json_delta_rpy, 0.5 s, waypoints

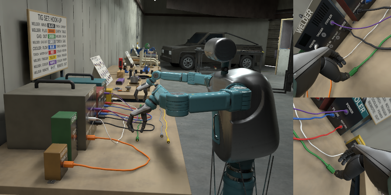R 594 -625 858, 6 -17 -98, 100 5 5, 29, tips 15 25 124, 24 69 126, 6 69 126. L 569 98 858, 3 12 -99, -100 -3 -3, 28, tips 14 -25 125, 24 -68 125, 6 -69 125. Base. Camera 478 1483 1324, 3 -98 -21, -100 -4 3

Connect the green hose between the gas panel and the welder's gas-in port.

{"right": {"position": {"x": -0.5, "y": 10.9, "z": -42.1}, "rotation": {"roll": 0.1, "pitch": 0.0, "yaw": 0.1}, "thumb": {"thumb_x": 0.1, "thumb_y": -0.3, "thumb_z": 0.0}, "index": {"index_x": 0.0, "index_y": 0.1, "index_z": 0.0}, "middle": {"middle_x": -0.4, "middle_y": 0.3, "middle_z": 0.0}}, "left": {"position": {"x": 0.5, "y": -11.2, "z": -42.3}, "rotation": {"roll": 0.0, "pitch": -0.1, "yaw": -0.1}, "grip": 0.29, "thumb": {"thumb_x": 0.1, "thumb_y": 0.0, "thumb_z": 0.0}, "index": {"index_x": 0.0, "index_y": -0.1, "index_z": 0.0}, "middle": {"middle_x": -0.1, "middle_y": 0.8, "middle_z": -0.1}}, "base": {"forward": 0.1, "left": -0.2, "turn_left": 0.0}}
